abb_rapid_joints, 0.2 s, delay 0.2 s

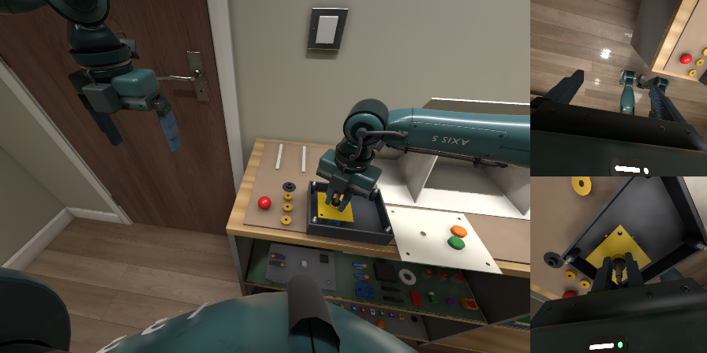R joints 95 32 -99 103 -87 83 -80, 440 -102 56, -1 0 -100, -50 -87 0, 22. L joints -23 131 33 111 126 -80 38, 394 288 217, 0 0 -100, 0 -100 0, 110. Torso joints 304. Base. Camera 110 13 436, 71 12 -69, 16 -99 0
T_ROB_R: MoveAbsJ [95.1,31.9,-99.2,102.8,-86.8,82.9,-79.7], vmax, fine, tool0;
T_ROB_R: g_MoveTo 22.3;
T_ROB_L: MoveAbsJ [-23.3,130.6,32.8,111.1,125.6,-80.0,37.7], vmax, fine, tool0;
T_ROB_L: g_MoveTo 110.0;
Set_torso [304.2];
Set_base [0.0,0.0,0.0];

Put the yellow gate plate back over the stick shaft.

T_ROB_R: MoveAbsJ [94.5,31.8,-99.5,102.8,-87.5,82.4,-79.6], vmax, fine, tool0;
T_ROB_R: g_MoveTo 19.0;
